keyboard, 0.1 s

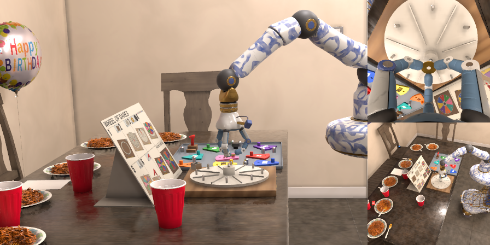R 135 432 1931, 0 100 0, -99 0 -14, 25, tips 0 -21 132, 18 10 132, -18 10 132. Base. Camera 1292, -1 16 99, 100 5 0

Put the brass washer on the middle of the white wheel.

> d1 x15
